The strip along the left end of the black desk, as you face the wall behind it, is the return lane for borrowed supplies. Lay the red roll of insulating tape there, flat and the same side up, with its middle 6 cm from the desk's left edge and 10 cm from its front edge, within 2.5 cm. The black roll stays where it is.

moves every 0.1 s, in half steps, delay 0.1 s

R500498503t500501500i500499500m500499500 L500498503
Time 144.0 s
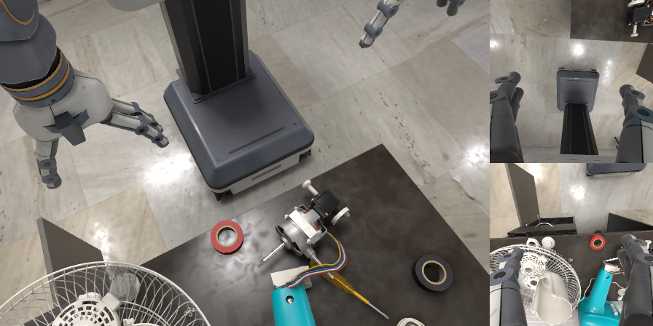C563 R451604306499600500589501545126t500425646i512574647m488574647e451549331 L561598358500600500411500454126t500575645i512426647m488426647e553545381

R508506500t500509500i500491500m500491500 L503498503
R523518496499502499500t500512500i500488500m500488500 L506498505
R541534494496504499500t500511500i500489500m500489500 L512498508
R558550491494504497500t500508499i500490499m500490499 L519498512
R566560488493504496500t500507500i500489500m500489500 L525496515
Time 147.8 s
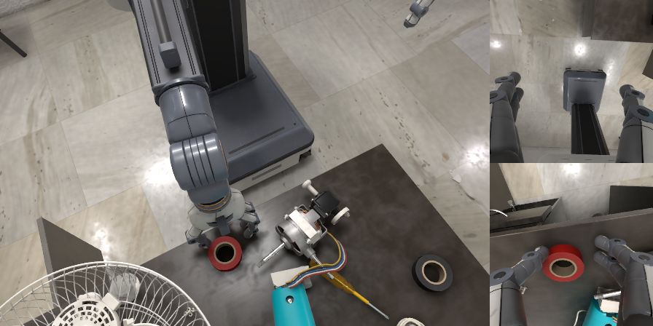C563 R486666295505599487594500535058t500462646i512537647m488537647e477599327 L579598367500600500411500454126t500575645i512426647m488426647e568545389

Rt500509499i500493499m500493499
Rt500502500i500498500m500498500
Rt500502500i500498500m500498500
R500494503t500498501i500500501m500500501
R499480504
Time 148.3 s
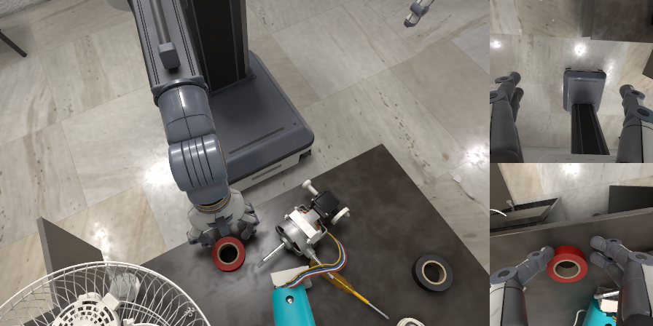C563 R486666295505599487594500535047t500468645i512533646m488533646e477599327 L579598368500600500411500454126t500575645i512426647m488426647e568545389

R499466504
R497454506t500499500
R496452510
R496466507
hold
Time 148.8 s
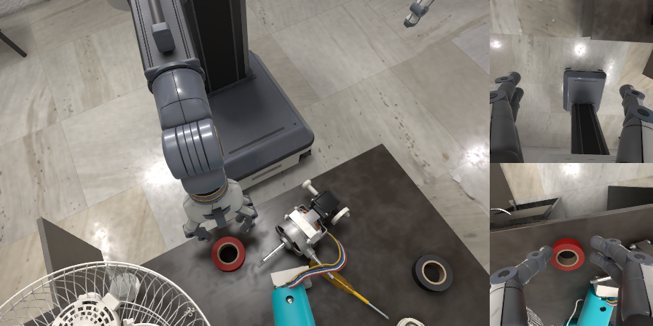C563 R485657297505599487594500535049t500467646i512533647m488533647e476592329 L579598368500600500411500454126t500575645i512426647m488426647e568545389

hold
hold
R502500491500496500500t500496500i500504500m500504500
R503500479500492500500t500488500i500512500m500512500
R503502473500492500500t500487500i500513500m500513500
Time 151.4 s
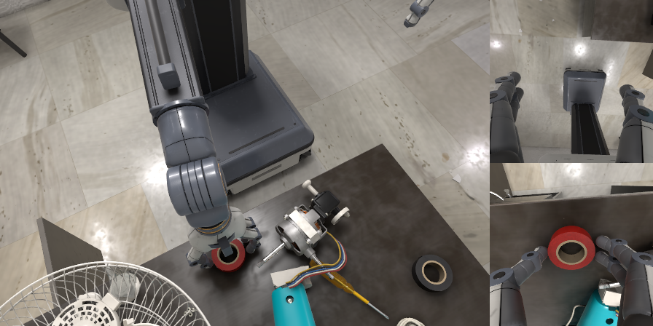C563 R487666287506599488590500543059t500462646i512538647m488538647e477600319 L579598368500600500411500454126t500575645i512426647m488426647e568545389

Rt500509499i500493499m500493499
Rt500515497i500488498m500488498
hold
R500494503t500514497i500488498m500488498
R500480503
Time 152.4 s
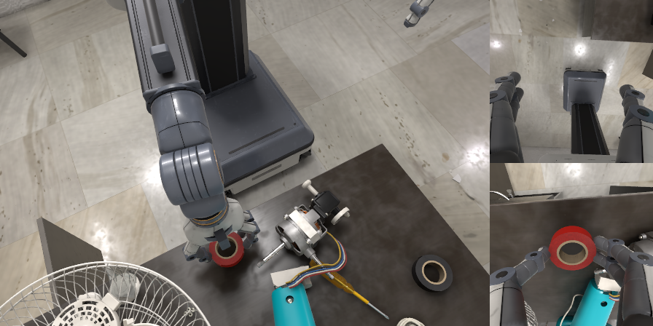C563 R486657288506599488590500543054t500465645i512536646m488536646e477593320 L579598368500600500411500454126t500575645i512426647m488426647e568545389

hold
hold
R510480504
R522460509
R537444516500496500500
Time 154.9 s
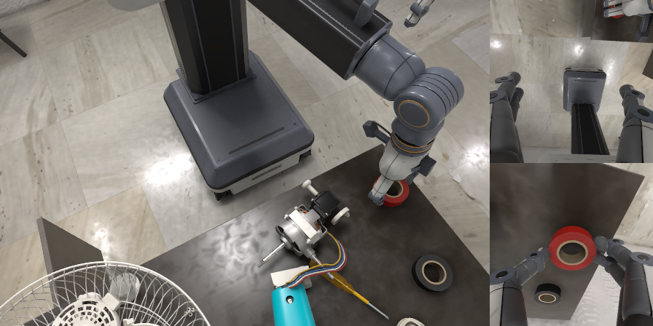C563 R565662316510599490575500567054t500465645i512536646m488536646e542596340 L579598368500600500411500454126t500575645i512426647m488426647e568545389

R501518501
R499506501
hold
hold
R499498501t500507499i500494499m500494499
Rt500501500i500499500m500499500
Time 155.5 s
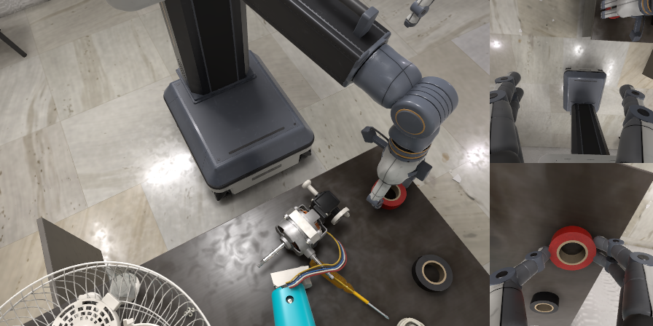C563 R565666316509599490575500567054t500465645i512536646m488536646e542600340 L579598368500600500411500454126t500575645i512426647m488426647e568545389

Rt500498500i500502500m500502500
Rt500497500i500503500m500503500
Rt500497500i500504500m500504500
Rt500491500i500508500m500508500
Ri500506500m500506500
hold
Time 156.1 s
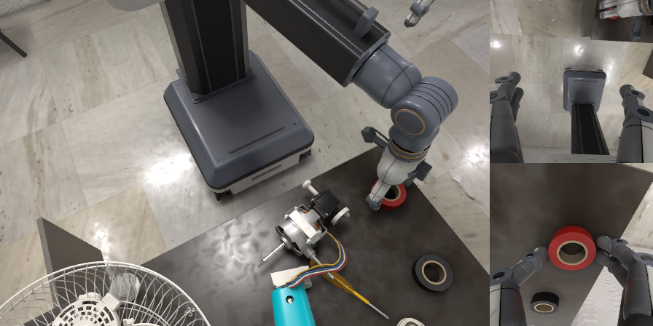C563 R565666316509599490575500567067t500458645i512542647m488542647e542600340 L579598368500600500411500454126t500575645i512426647m488426647e568545389

hold
Rm500501500
R499488501
R499474501
R497456503
R495440506
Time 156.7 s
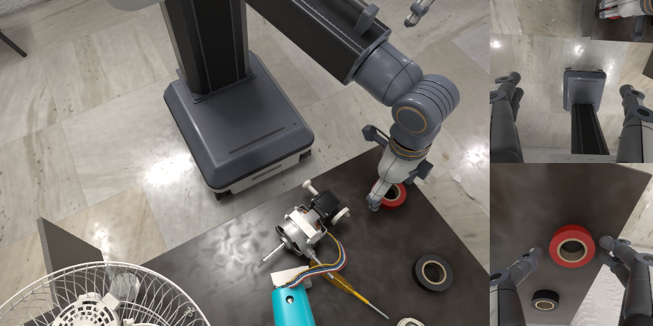C563 R565664316509599490575500567074t500454645i512544646m488545647e542598340 L579598368500600500411500454126t500575645i512426647m488426647e568545389

R488428513
R478422523
R471426531
R472436534
R474448531
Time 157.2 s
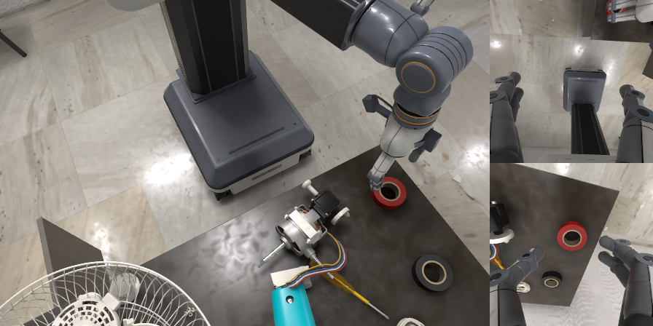C563 R561646320510599490575500567074t500454645i512544646m488545647e538583345 L579598368500600500411500454126t500575645i512426647m488426647e568545389

R478460523
R486474515
hold
hold
hold
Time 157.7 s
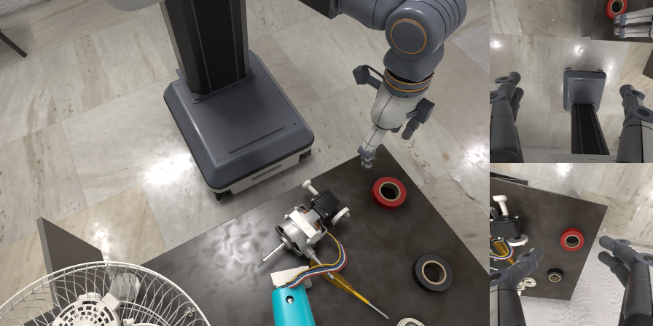C563 R557637325510599490575500567074t500454645i512544646m488545647e534576350 L579598368500600500411500454126t500575645i512426647m488426647e568545389

hold
hold
hold
hold
hold
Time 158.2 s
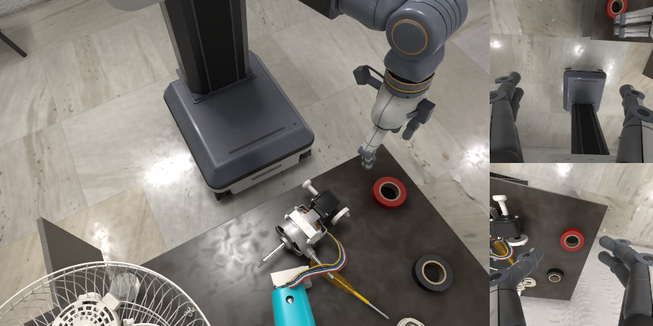C563 R557637325509599490575500567074t500454645i512544646m488545647e534576350 L579598368500600500411500454126t500575645i512426647m488426647e568545389

hold
hold
hold
hold
hold
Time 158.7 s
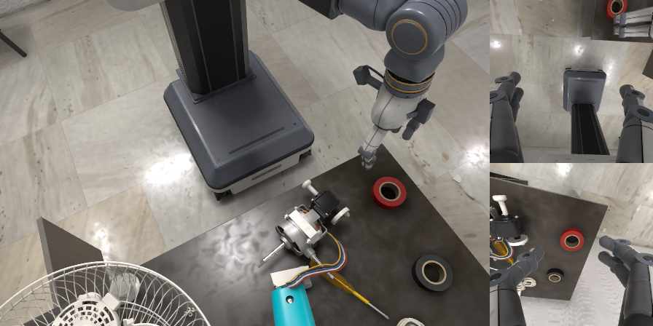C563 R557637325509599490575500567074t500454645i512544646m488545647e534576350 L579598368500600500411500454126t500575645i512426647m488426647e568545389

done
